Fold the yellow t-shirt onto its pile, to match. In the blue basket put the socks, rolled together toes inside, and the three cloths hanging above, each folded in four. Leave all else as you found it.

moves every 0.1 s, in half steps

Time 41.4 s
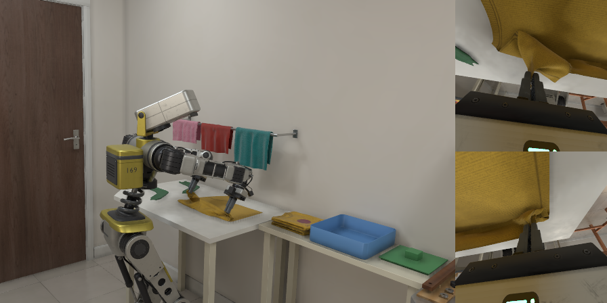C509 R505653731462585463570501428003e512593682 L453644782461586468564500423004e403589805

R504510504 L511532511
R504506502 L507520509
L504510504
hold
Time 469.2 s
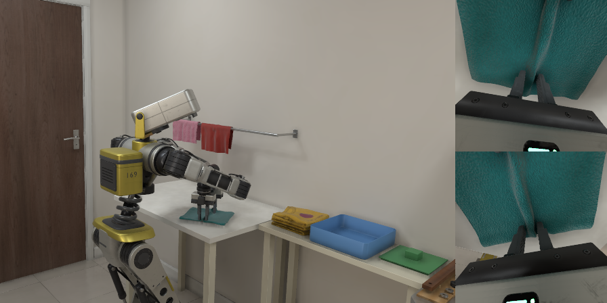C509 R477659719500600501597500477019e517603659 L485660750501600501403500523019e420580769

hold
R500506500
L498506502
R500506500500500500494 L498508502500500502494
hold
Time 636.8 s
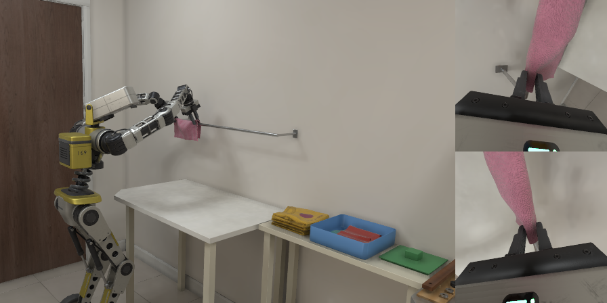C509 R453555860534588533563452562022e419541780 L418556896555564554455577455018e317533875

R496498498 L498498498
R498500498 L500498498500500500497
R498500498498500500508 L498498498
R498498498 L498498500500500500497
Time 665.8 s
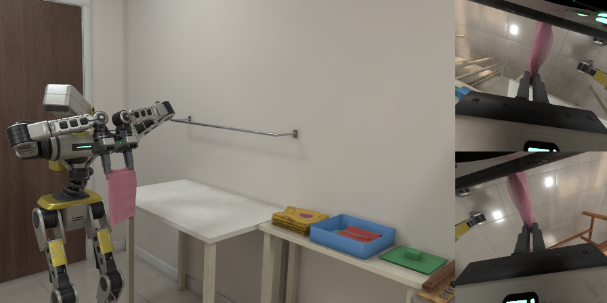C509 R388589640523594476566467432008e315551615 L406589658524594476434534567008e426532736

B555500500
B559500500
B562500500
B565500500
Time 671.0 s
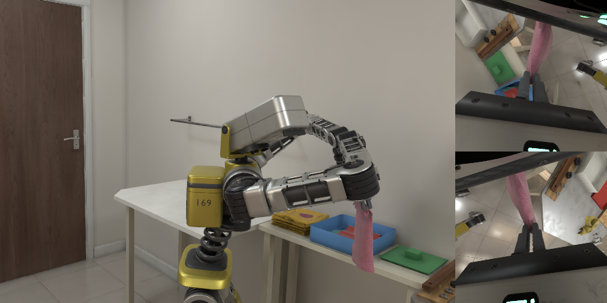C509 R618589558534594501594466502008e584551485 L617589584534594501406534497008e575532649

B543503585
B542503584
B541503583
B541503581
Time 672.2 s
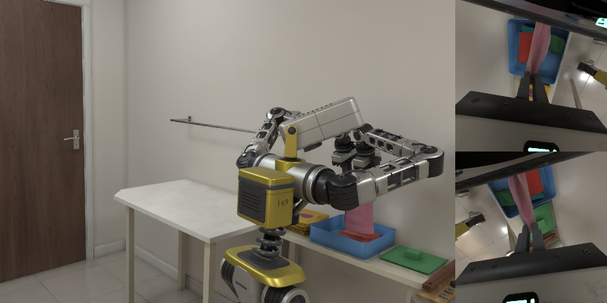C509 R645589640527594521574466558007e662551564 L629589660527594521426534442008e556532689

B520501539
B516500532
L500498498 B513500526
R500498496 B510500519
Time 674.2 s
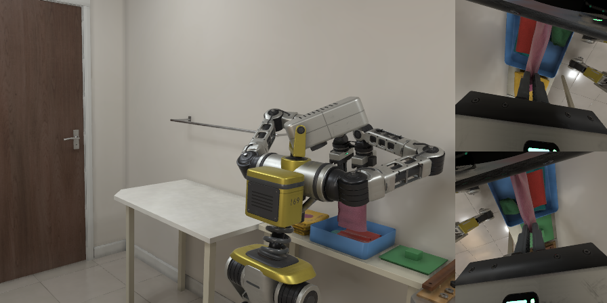C509 R644592650516597516571478566007e672553582 L627592669516598516429522433008e554534694

R503530492487500513500 L500530494487502513500
R502528498491500509500 L500528498491500509500
R500522500496500504500 L500522502496500506500
R500512500498500502500 L500514502
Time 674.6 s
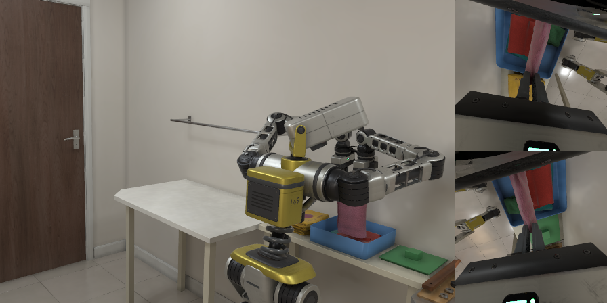C509 R645597650510599510572485568007e673557582 L627597669510599510428514433007e557538695

hold
hold
hold
hold
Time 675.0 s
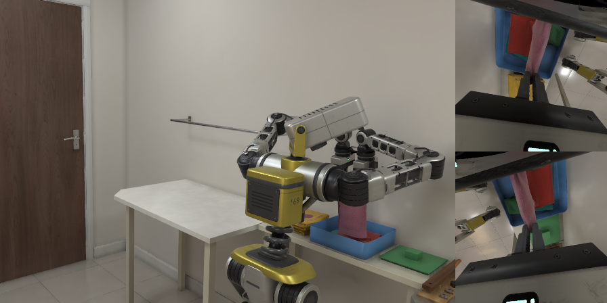C509 R645597650510599510572486567007e673557582 L627598669510599510428514433007e557538695

hold
hold
hold
hold
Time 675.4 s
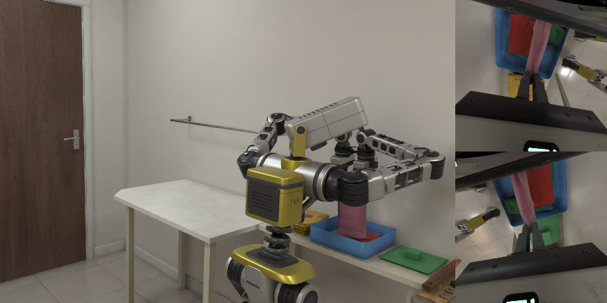C509 R645597650510599510572486567007e673557582 L627597669510599510428514433007e557538695

hold
hold
hold
hold
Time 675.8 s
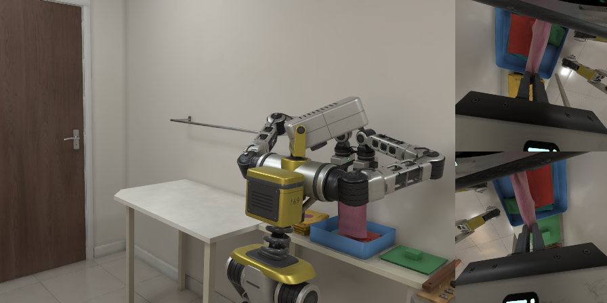C509 R645597650510599510572485567007e673557582 L627597669510599510428514433007e557538695

hold
hold
hold
hold
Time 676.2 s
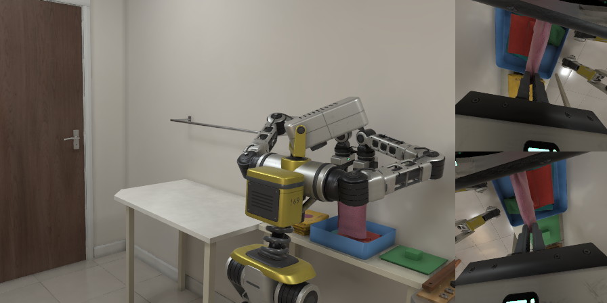C509 R645597650510599510572485567007e673557582 L627597669510599510428514433007e557538695

R502510500498500500500 L502508502
R506518502 L504518506498498502500
R513522509 L511522513
R521520518 L519518519500500500500e510508499
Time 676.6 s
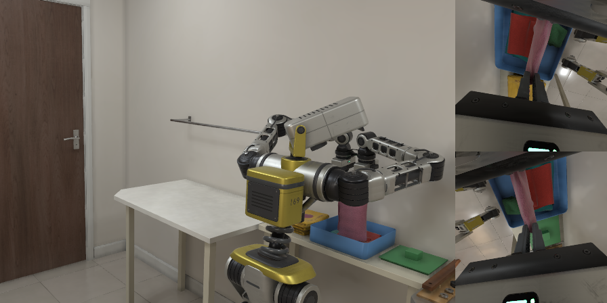C509 R646601652510599510572486568007e673559583 L629601670510599509428513432007e558540696

R526516522 L524514526502500498500e512506497
R528512524500500496500 L526512528504500498500e512508499
R530512524502500494500 L528512528504500496500e512510499
R530514524504500494500 L528514528504500494500e510510499
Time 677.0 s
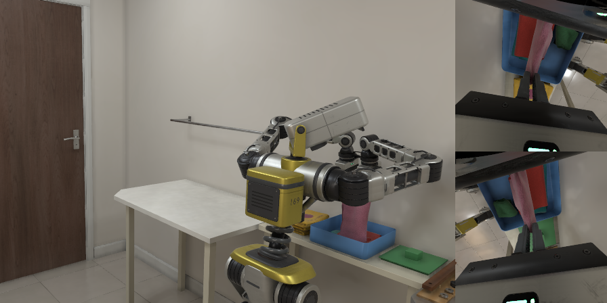C509 R652604657512599511572483567007e673560585 L635604676512599511428516432007e561541695

R530516524506500494500 L528516528506500494500e510508499
R528516524507500492500 L526516526509500493500
R523514520505500492500 L520514522507498492500
R515512513504500494500 L513512515504498494500
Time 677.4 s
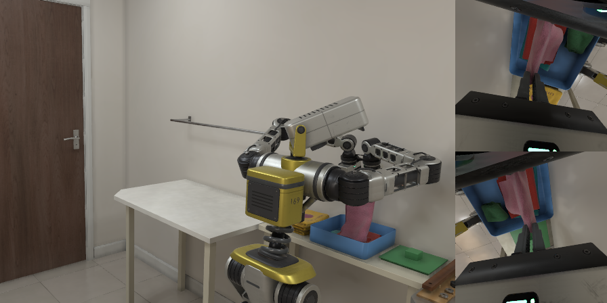C509 R657607662517597515571478567007e672562586 L639607681517597515429523433007e563543695

R510506507 L507506509504500498500
hold
R502500498
hold
hold
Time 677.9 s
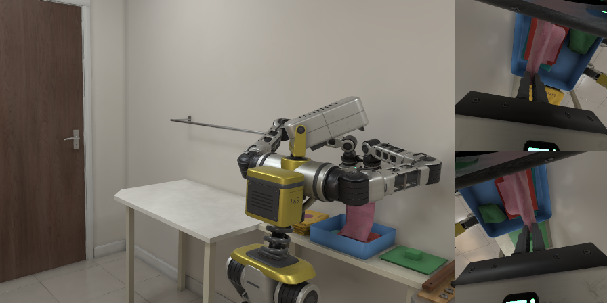C509 R658607662517597516571476566007e673562586 L640607681517597516429524433007e563544695

hold
R508508505502500496507 L505506508502500496507
R515516511505500492504 L513514515507500492504
R523524518509500489500 L519524519509500491500
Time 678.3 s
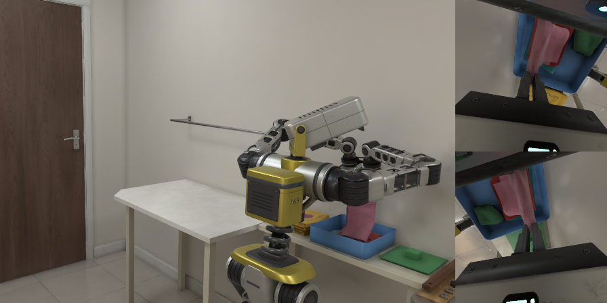C509 R660609664520596518570473566007e673563586 L642609683520596519430528434007e563544695

R526530522511500489500 L522530524511500489500
R526534522509500489500 L524534526511500489500
R525538520507500490500 L522538524509500491500
R525538520507500490500 L520538522507498492500
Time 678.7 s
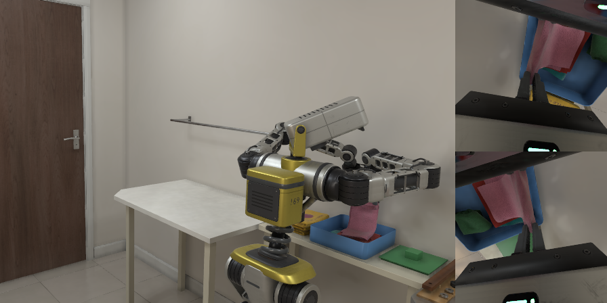C509 R664617668526593524568464564007e673567586 L647617687527593524432536436007e565548696

R523540518507500492500e500514504 L520538522506498494500e514516497
R521540516507500492500 L519540519506500494500e512514497
R517540513507500492500 L515542515506500494500
R515544511504500494500 L511544513506500494500
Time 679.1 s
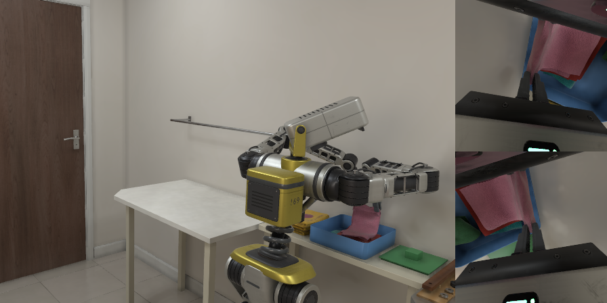C509 R668625672531591529566458563007e673571587 L650625691530591528434541437007e568552696

R512546507502500496500 L509544511
R502544498500500500500 L500544502
R493542491496500502500 L490542493498498504500
R483540481493502508500 L481540485493500508500
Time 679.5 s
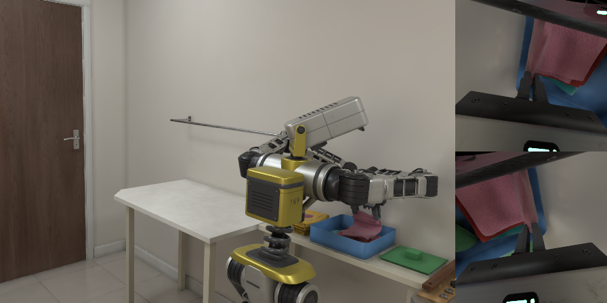C509 R668635671530592527566460563007e673575588 L650634690530591528434541437007e570557696

R478536476491502509500 L475536480489500511500
R476532476487500511500 L474532478489500513500
R480526478485500513500 L475526480489500515500
R483520481487500513500 L479520484489500513500e502508500
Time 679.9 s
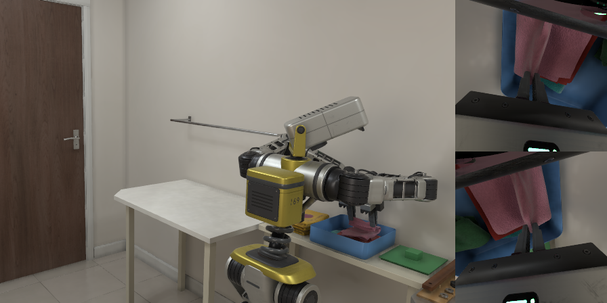C509 R663641667521596520570471566007e672579588 L645641686521596520430529435007e570561697

R487514485491500509500 L485514489491498509500e502500498
R493508491 L490506493496498506500e500502500
R498502496498500502500 Le498504502
hold
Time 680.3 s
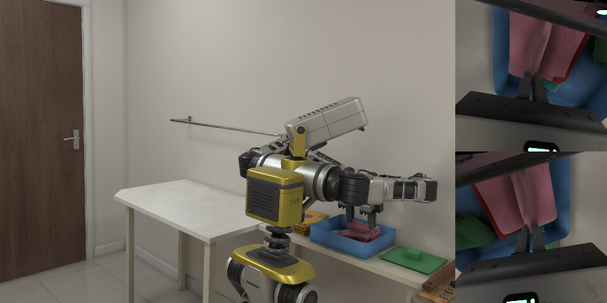C509 R661642665518597517570475566007e672580588 L644642684518597517430525433007e570561697

hold
R498500496496500504508 L496502500496500504508
R495502492491500507505 L492502495493500508505
R491502489489502511500 L488502493491500511500
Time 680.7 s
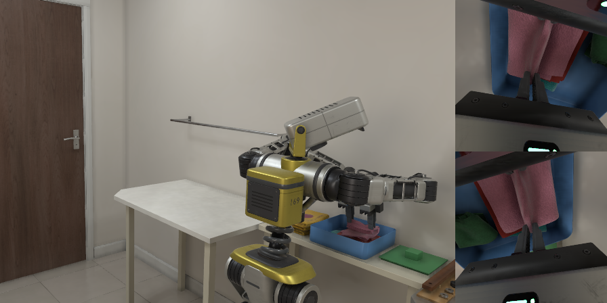C509 R661642664515598514571480567007e672580588 L643642684515598514429521433007e570562697

R489502489487502513500 L487502491487500515500
R489502489485500513500e495494510 L487504491487500515500
R491504489485500515500 L488504493487500515504
R493504489485500515500 L490506493487500515500
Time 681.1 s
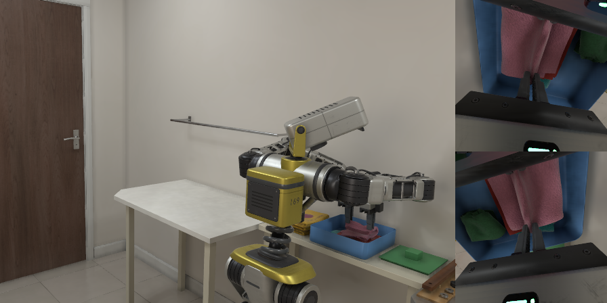C509 R658643662505600504573494568007e671579590 L640643682505600504427507432007e571564697

R493506491485500515500 L490508493487500517500
R494512494485500513504 L492512495487500515500
R496516494487500511500 L494514498489500513500e513514491
R502518498 L500516502e509510493
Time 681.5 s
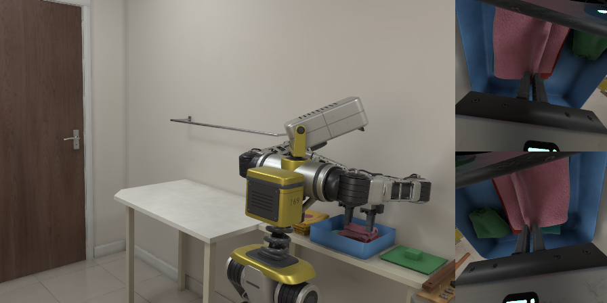C509 R657645661496600495573506568007e670582593 L639645681496600496427494432007e574568695

R506518502 L504518506500500502500e506508494
R510516505502500496500 L507516509504500496500
R510514507504500494500 L507512511506500494500
R510510507504500494500 L507508509506500494500
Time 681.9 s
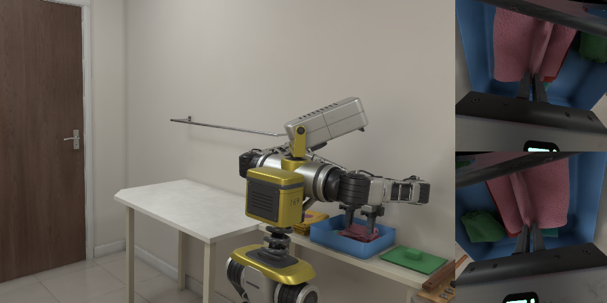C509 R659648663498600498573503568007e669583593 L641648682498600498427498432007e575569694

R510508505504500494500 L505506508504500496500
L504504506
hold
hold
R504508498 L502506502
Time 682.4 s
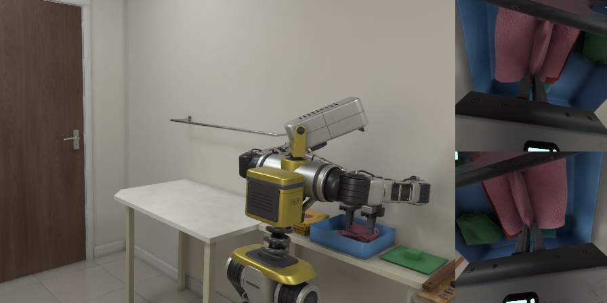C509 R659648664500600500573500568007e669583593 L642649683499600499427499432007e575570694

R504512498500502498510 L502510502502500498510
R502510496500502498506 L498508502502500498506
R498506496 L496504498502500498511
R496502496498500500503 L496500496
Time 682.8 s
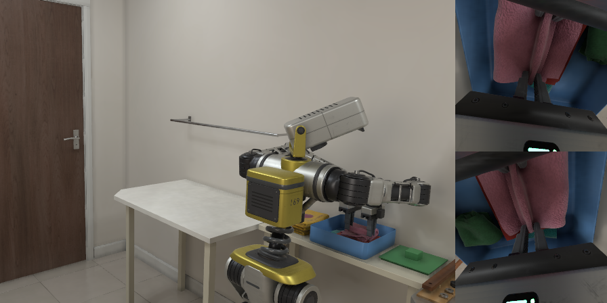C509 R659650663500600500574500568013e669584592 L641650683501600500427501432018e575570695

R494502496498500500510 L496500496500500500505
L496500496
R496500496500498500505 L496502496500500500505
R496500496 L496500496
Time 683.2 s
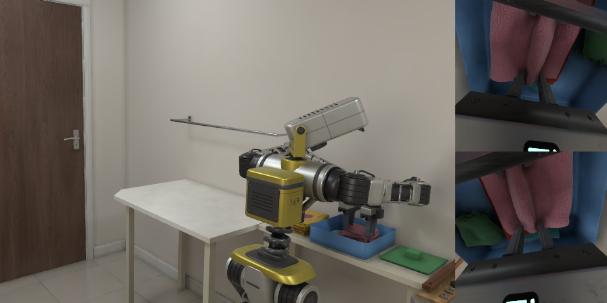C509 R659650662500600499573500568028e670584592 L640650682501600501427501432028e574569695

R494500496500500500505 L496500496500500500505
R494500496 L496500496
R496500496500500500505 L496502496500500500505
R496502498 L494500496
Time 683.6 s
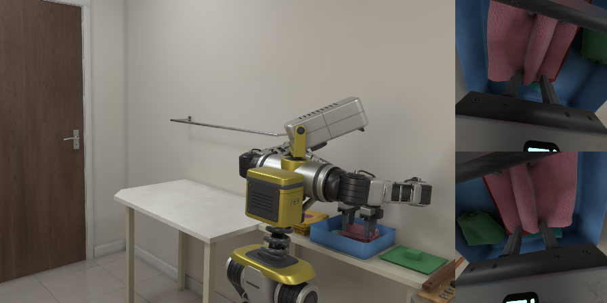C509 R658650661501600499573500568038e670584591 L640650681501600501427501432038e574569695

R494502498500500500505 L494500496500500502505
R494500496 L496500496
R496500496500500500505 L496502496500500500505
R496500496 L494502496
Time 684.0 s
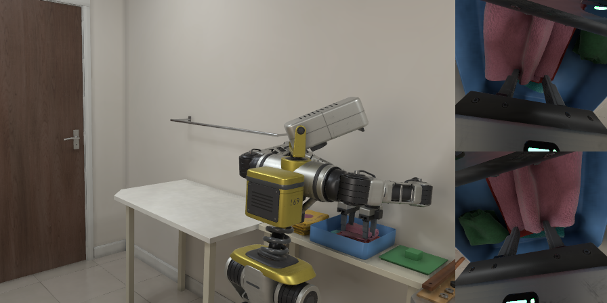C509 R657650660501600499573500568048e670584591 L639650680500600501427501432048e573569696

R496500496 L496500498
L498500498
hold
hold
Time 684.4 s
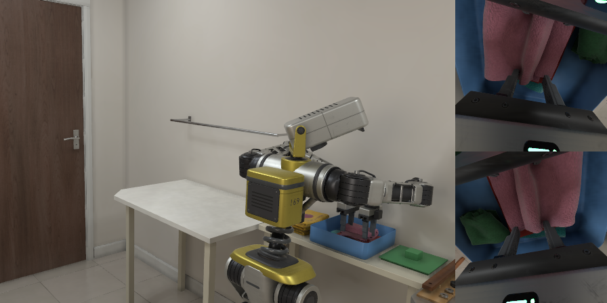C509 R656650660501600499573500568049e671584590 L638650679500600501427501432048e573569696

R500494502502500500497 L500494500498500502497
R500488504502500502494 L500488500
R502486506500500502494 L502486502498498500496
R504488506500500500494 L504488504
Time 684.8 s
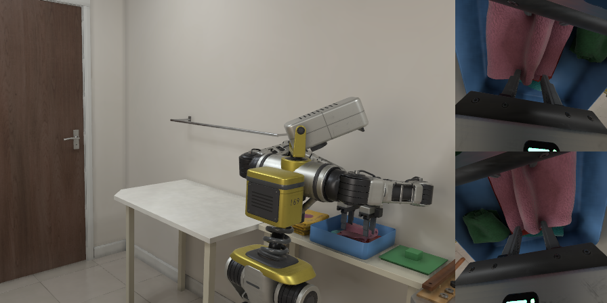C509 R656648661500600500573500568037e671583591 L638648680500600499427500431041e573568696

R504492506500500500494 L508494505500500500494
R506498504500500500494 L508498505
R508502507500500500494 L508500507500500500494
R508504507500500500494 L506502506
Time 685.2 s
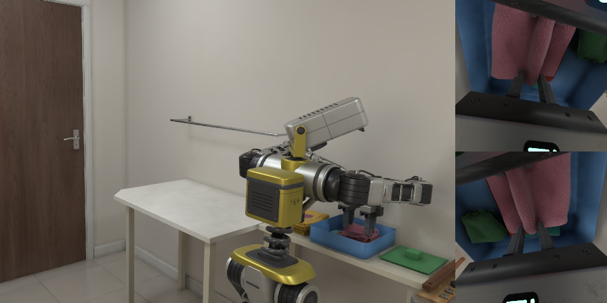C509 R658647662500600500573500568025e670583591 L640647681500600500427500431029e573568696

R506504506500500500494 L506504504500500500494
R506504504500500500494 L506506504
R506506504500500500494 L506506504500500500494
R504506504500500500494 L506506504
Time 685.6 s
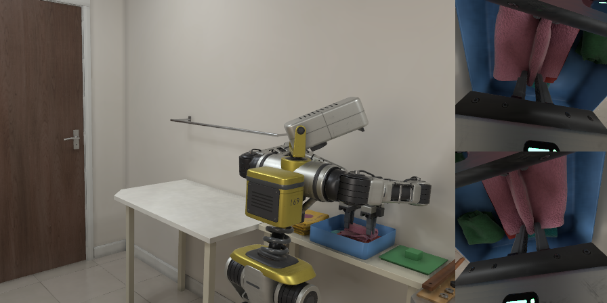C509 R659648663500600500573500568014e670584592 L641648682500600499427500431017e574569695

R504506504500500500494 L506504504500500500494
R504504502500500500496 L504504504
R504502502500500500496 L502502502500500500496
hold
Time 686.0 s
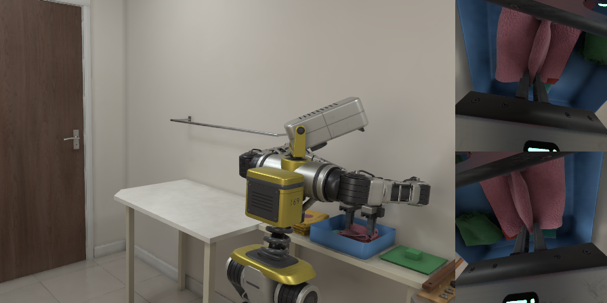C509 R659649664500600500573500568010e669584593 L642649682500600499427499431010e575570695

R500500500 L500500500500500500497
hold
R500500500500500500497
hold
L500500502
R502492500e502486498 L500492502
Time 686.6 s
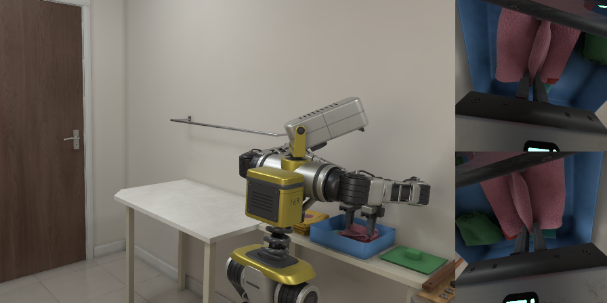C509 R659649664499600500573500568010e669584593 L642649683500600499427499431009e575570695

R502484500e502484498 L502484502
R502474500 L502474502
R498470498 L500468500502500500497
R493468491498500502500 L492468493500500502500
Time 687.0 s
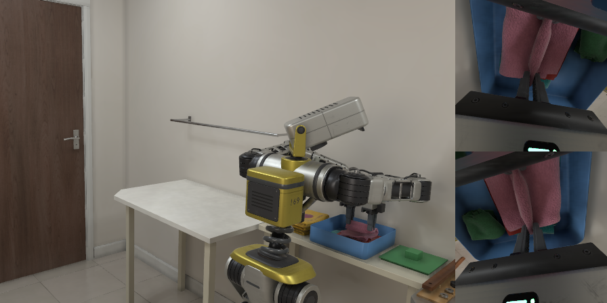C509 R659643663499600500573500568010e670581593 L642643683500600500427500431008e574568695

R487470487496500504500 L485470487496500504500e492476503
R481480483494500504500 L481480483496500506500
R477490480494500504500 L477490480496500506500
R476498476496500506500 L476498478496500506500
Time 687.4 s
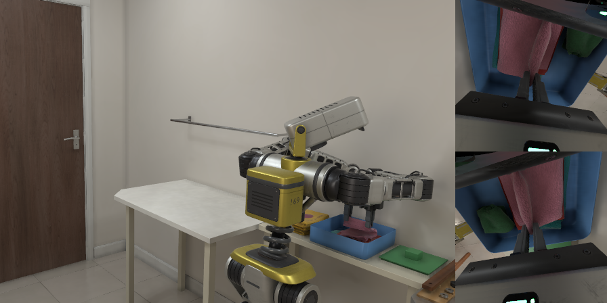C509 R655639660497600496573505568010e671579591 L637639679496600497427495432008e572564696

R476500476496500506500 L474500476496500504500
R480502478496500504500 L478500478496500504500
R483500485 L483500485
R491500491498500502500
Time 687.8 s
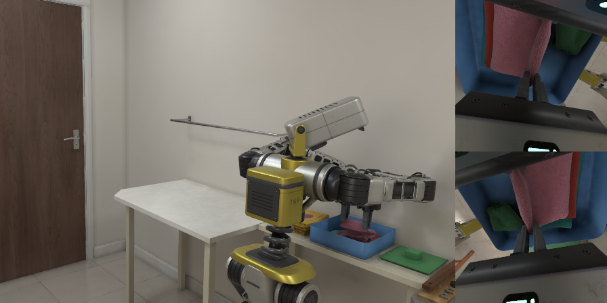C509 R651640656495600495573508568010e672579589 L633639675494600494427492432008e570563697

hold
L500500500500500502500
hold
hold
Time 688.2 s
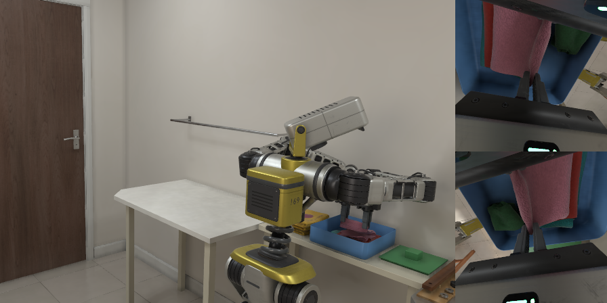C509 R651640655494600494573508568010e672580589 L633639675494600494428492432008e570563697

R496504498 L494504496
R492506493 L490508493
R489510491 L489512491
R489514491500500502500 L491514489498502500500
